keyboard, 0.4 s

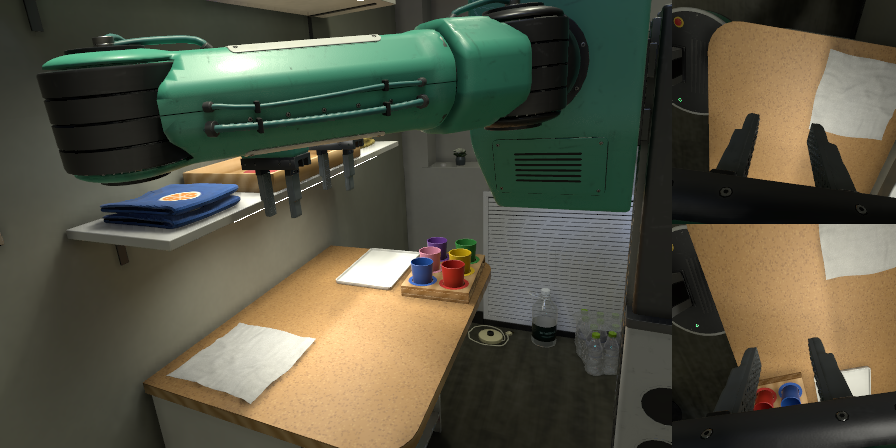R -15 195 909, 0 100 0, -87 0 49, 43. L -111 195 742, 1 100 0, -87 1 49, 43. Base. Camera 601, -3 30 95, 100 10 0

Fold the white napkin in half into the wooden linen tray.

R> f41 L> f42
